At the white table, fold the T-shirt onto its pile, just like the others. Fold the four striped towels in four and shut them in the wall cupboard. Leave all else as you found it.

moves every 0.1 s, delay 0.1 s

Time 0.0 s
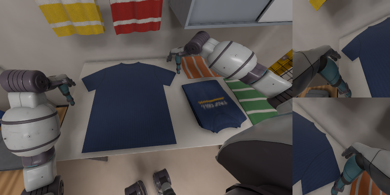C556 R550624408500600501462499593119t521486652i530630654m506630655e643582304 L393619341500600500537500407119t521514652i530370654m506370654e401635227 E478556

hold
E499490
E497465
E495431
E493401
E491383
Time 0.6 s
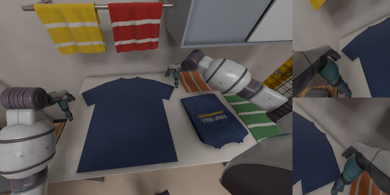C543 R547628405500600501461499592119t521486652i530630654m506630655e642586303 L391623336500600500538500408119t521514652i530370654m506370654e401639222 E477543

E491383
E492401
E495435
hold
hold
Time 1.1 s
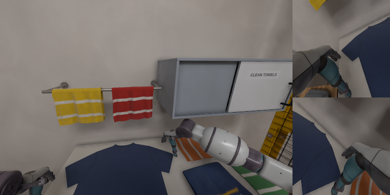C515 R541638402500600501457499590119t521486652i530630654m506630655e639596304 L387633327500600500542500409119t521514652i530370654m506370654e401649214 E475516

hold
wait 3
E499500
E486502
E458505
E425510
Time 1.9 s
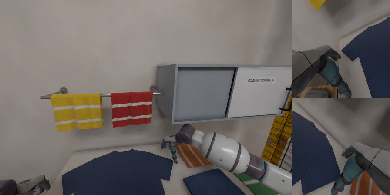C515 R536638404500600501455499589119t521486652i530630654m506630655e637597308 L384634324500600500544500410119t521514652i530370654m506370654e402650211 E473515

E398514
E388515
E397514
E425510
hold
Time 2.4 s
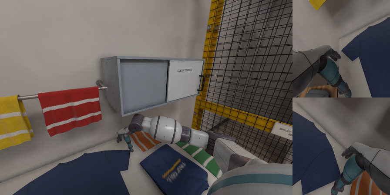C519 R443637398499600501416499555119t521486652i530630654m506630655e579595365 L351632254500600500583500444119t521514652i530370654m506370654e422648164 E444519

hold
hold
hold
hold
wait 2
E495509
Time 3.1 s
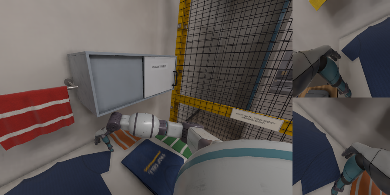C520 R427636392499600500411499546119t521486652i530630654m506630655e564595372 L349632239500600500588500453119t521514652i530370654m506370654e429648157 E438520

E482533
E466564
E452590
E447599
E454586
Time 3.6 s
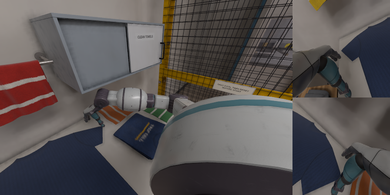C538 R399629379499600500405499530119t521486652i530630654m506630655e538587384 L349624216500600500595500469119t521514652i530370654m506370654e442640149 E428539

E470556
hold
hold
hold
hold
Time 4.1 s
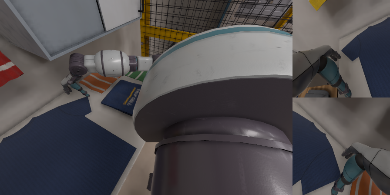C550 R384625371499600500402499520119t521486652i530630654m506630655e522584390 L352621203500600500598500479119t521514652i530370654m506370654e451637146 E422550

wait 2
E501500
E511499
E531498
E557496
E585493
E610491
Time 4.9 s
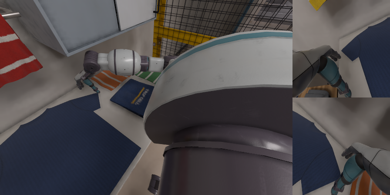C548 R423626396499600500410499544119t521486652i530630654m506630655e561584379 L349621242500600500589500454119t521514652i530370654m506370654e430637161 E437549

E633489
E651488
E665487
E673486
E675486
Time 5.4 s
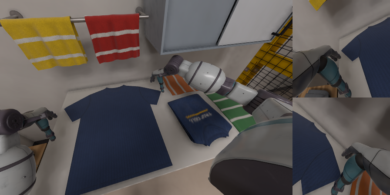C545 R571627397500600501474499596119t521486652i530630654m506630655e651585283 L407622350500600500525500403119t521514652i530370654m506370654e401638236 E485545

E671486
E662487
E648488
E628489
E605491
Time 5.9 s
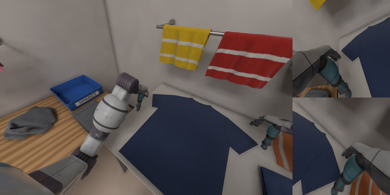C541 R666628301500600501548499588119t521486652i530630654m506630655e645586164 L515623381500600500451500413119t521514652i530370654m506370654e432640302 E529541

E578494
E548496
hold
hold
hold
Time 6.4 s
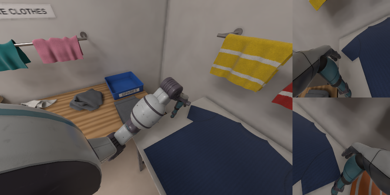C540 R680629253501600500570499572119t521486652i530630654m506630655e621587126 L556624371500600500429500429119t521514652i530370654m506370654e454640318 E545540

hold
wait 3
E489506
E465520
E431538
E399555
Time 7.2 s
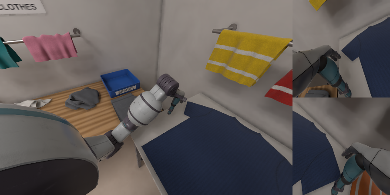C543 R676627275501600500561499579119t521486652i530630654m506630655e633586142 L539623377500600500438500421119t521514652i530370654m506370654e444639313 E538544

E376567
E366572
E372569
E393558
E426541
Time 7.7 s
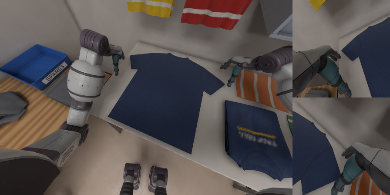C564 R611622380500600501499499600119t521486652i530630654m506630655e659580249 L440617376500600500500500400119t521514652i530370654m506370654e405633267 E500564

hold
hold
hold
hold
hold
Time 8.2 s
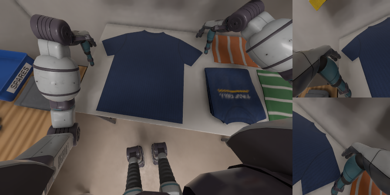C568 R590621395500600501485499599119t521486652i530630654m506630655e656579272 L422616368500600500514500401119t521514652i530370654m506370654e402632255 E492569

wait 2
R500501500 L500501500
hold
R500501500e499496499 L500501500e501495495
R500501500e498493498 L500501500e502491491
Re497491497 Le502488489
R500504498e496492496 L500504498e503488487
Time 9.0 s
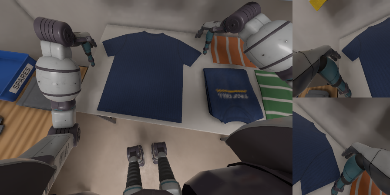C568 R590625397500600501485499599119t521486652i530630654m506630655e655581273 L421621370500600500513500401119t521514652i530370654m506370654e402633254 E492569

R500502499e496489496 Le503485487
Re495488496 Le503482485
Re494487496 Le504480485
R500502499e493487496 L500502500500500500500e504479485
Re493487496 Le504479485
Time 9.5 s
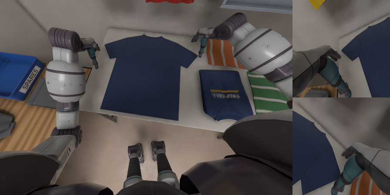C568 R589638403500600501485499599119t521486652i530630654m506630655e651587277 L421634376500600500513500401119t521514652i530370654m506370654e403636253 E492569

Re492487496 Le504479486
R500500500e492487496 L500500499e505479486
Re491487496 Le505479487
Re492488496 Le504480489
R500500499e492491497 L500500500e504483491
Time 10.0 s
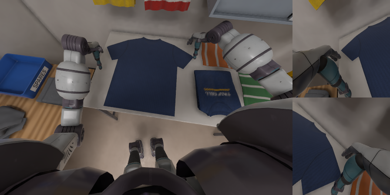C568 R588652413500600501485499599119t521486652i530630654m506630655e645593285 L419647386500600500514500401119t521514652i530370654m506370654e404638256 E492569

Re493493497 Le503486493
R500498500e495494498 L501498500e502489495
R500498501e496495499 L500498500e502493496
R500499500 Le501496498
hold
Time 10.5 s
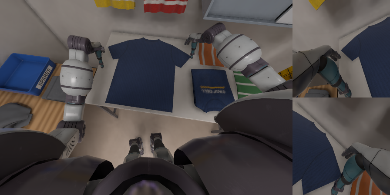C568 R587657420500600500485500599119t521486652i530630654m506630655e642596291 L418652392500600500514500401119t521514652i530370654m506370654e404639261 E492569

L500500500
R500498501
hold
hold
B500501498
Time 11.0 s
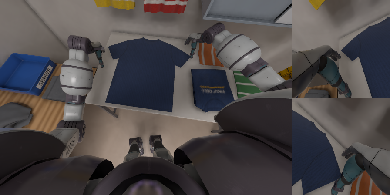C568 R587657420500600501485499599119t521486652i530630654m506630655e642596291 L418653392500600500514500401119t521514652i530370654m506370654e404639261 E492569

B501506491
B502514480
B504521469
B505527461
B506531456
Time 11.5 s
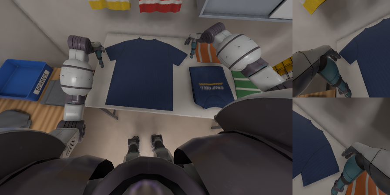C568 R587657420500600501485499599119t521486652i530630654m506630655e641596291 L418652392500600500514500401119t521514652i530370654m506370654e404639261 E492569

B506532453
B506532452
B506530455
B505526461
B504521470
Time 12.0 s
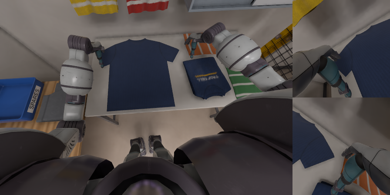C568 R587657420500600501485499599119t521486652i530630654m506630655e642596291 L418652392500600500514500401119t521514652i530370654m506370654e404638261 E492569

B503514480
B501506490
hold
hold
hold
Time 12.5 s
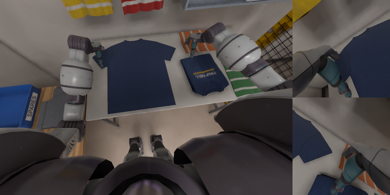C568 R587657420500600501485499599119t521486652i530630654m506630655e641596291 L418652392500600500514500401119t521514652i530370654m506370654e404638261 E492569

hold
hold
E502494
E509473
E520444
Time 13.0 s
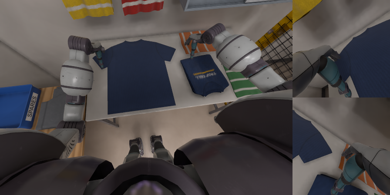C567 R589657418500600501486499599119t521486652i530630654m506630655e642596288 L420653392500600500513500401119t521514652i530370654m506370654e404639261 E493567

E528421
R500500500 E529418
E521439
hold
hold
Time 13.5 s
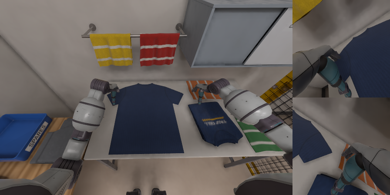C546 R611663399500600501499499600119t521486652i530630654m506630655e648602264 L440658395500600500500500400119t521514652i530370654m506370654e408644266 E500547

hold
hold
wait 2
R495499496500499500500t500501500i500499500m500499500 L499500502t500499500i500501500m500501500
R488498490500497500500t500504501i500496501m500496500 L497500503500501500500t500496501i500504501m500504500
R479496482500495500500t500507501i500493501m500493500 L495500506500502500500t500493501i500507501m500508500
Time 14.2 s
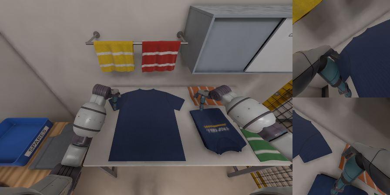C546 R609663397500600501497499600119t521488652i530628654m506629654e648602262 L440658395500600500499500400119t522512652i530372654m506371654e408644267 E500546

R471494476500493500500t500509501i500491501m500490500 L493500508500502500500t500491501i500509501m500510500
R465494472500491500500t500510500i500490500m500489500 L492500510500502500500t500490500i500510500m500510500
R463494471499491501500t500510500i500491500m500489500 L492500511500502500500t500490500i500509500m500510500
R464495471499491501500t500510500i500491500m500490500 L492501511500502500500t500490500i500509500m500510500
R463495471499491501500t500510500i500490500m500490500 L491501510500503500500t500490500i500510500m500511500
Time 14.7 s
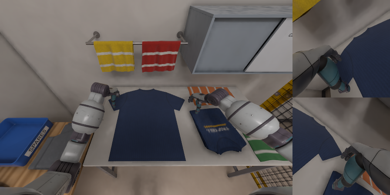C546 R593660384500600501484499599091t522502653i530613655m506614654e652600256 L436659400500600500496500400091t522498653i530387655m506386654e406642271 E500546

R462496471499491500500t500511500i500490500m500489500 L492501509501503500500t500489500i500510500m500511500
R462495472499491500500t500511500i500490500m500489500 L492501510501502500500t500489500i500510500m500511500
R462496473499491501500t500510500i500490500m500489500 L493503509500502500500t500490500i500510500m500511500
R462497473499491501500t500510500i500489500m500489500 L493502509500503500500t500490500i500511500m500511500
R462498474499491501500t500508500i500495500m500495500 L493502509500503500500t500492500i500505500m500505500
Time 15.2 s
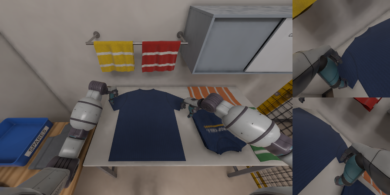C546 R572658368500600501468499595058t522518653i530597655m506596655e652601253 L432660405500600500491500400058t522482653i530403655m506404654e403639274 E500546

R461497475499491500500t500502500i500495500m500496500 L493502510500502500500t500498500i500505500m500504500
R461498475499491500500t500502500 L493503509500502500500t500498500
R461499476500491501500i500496500 L493503508501502500500i500504500
R460499476500492501500t500510498i500493498m500496499e492510505 L493503508501503500500t500490498i500507498m500504499
R459499476499493500500t500501500i500501500m499500500 L493503508500503500500t500499500i500499500m499500500
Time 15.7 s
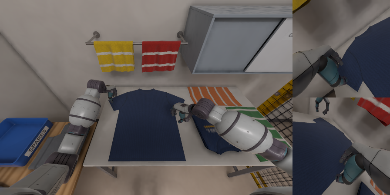C546 R549657353500600501451499587042t522526653i530588654m506590654e648607254 L428661411500600500485500401042t522474653i530412654m506410654e402637277 E500546

R459500477499495500500i500503500m500501500 L494503508500502500500i500497500m500499500
R458501477500496501500 L494503508500502500500
R457501476500496500500t500499500 L494504507500503500500
R457500477500496500500 L494502507
R455501478499496500500 L495503507501502500500
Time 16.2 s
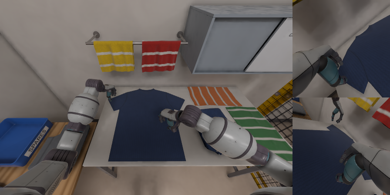C546 R529657342500600500445500583045t521525653i530591654m506591654e637618258 L425663414500600500481500402045t522475653i530409654m506409654e401634281 E500546

R455502478499496500500 L495504507500503499500
R455502479500496500500 L495505506
R455503479500497500500 L495504506
R455503478500497500500 L495505506
R455503478500496500500e466520508 L495506506
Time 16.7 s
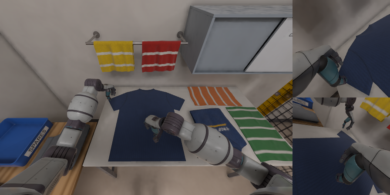C546 R504658330500600500440500580045t521526653i530591654m506591654e619632262 L422665418500600499478499402045t522475653i530409654m506409654e400633283 E500546

R455503480500496500500e466518508 L495507506
R456504481500496500500e465518507 L496508506
R458505480500496500500e465518504 L496510505
R459505480500496501500e466517503 L496510505
R460505481500496501500e467515503 L496508505
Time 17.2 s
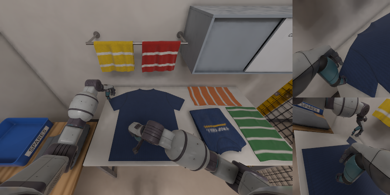C546 R481661319500600500434500575045t521526653i530591654m506591654e600642265 L420670421500600499478499402045t522475653i530409654m506409654e401632285 E500546

R462506482500496500500e467513502 L496509505
R463506483500497500500e469511501 L496510505
R465508483500497500500 L496510505
R467515482 L496513504
R470522484 L496512504
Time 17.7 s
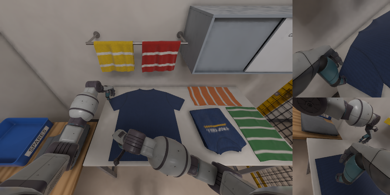C546 R459666309501600500429501571045t521526653i530591654m506591654e583648265 L417676424500600499478500402045t522475653i530409654m506409654e402631287 E500546

R472529485 L497511504
R475533487 L498510504
R482528490501499501500 L498508502
R489517494 L498505501
R496508497 L499502501
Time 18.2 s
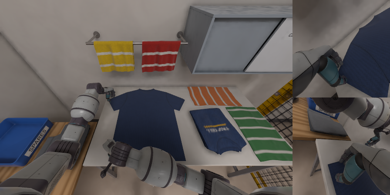C546 R448679303501600500429500570045t521526653i530591654m506591654e575652259 L416680426500600500478500402045t522475653i530409654m506409654e403631288 E500546

hold
hold
hold
R502504504 L503504499
R504507507 L506507499
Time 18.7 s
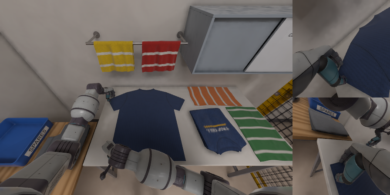C546 R447681303500600500429500570045t521525653i530591654m506591654e576652259 L416681426500600500478500402045t522475653i530409654m506409654e403631288 E500546

R504506505 L505506499
L502502500
hold
hold
Ri500499500 Lt500498500m500501500
Rt499504500i500496500m500496500 Lt500495500i500504500m500504500
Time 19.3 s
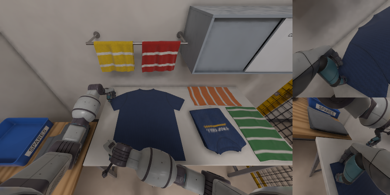C546 R448682305500600500429500570045t522526653i530591654m506591654e576652259 L417682426500600500478500402045t521475653i530409654m506409654e404631288 E500546

L501503500m500505500
Ri500495500m500496500 Lt500495500i500504500m500505500
Rt500503500i500495500m500496500 Lt500496500i500504500m500505500
Rt500503500m500496500 Lt501496500i500504500m500505500
Rt500504500i500495500m500496500 Lt501496500i500504500m500505500
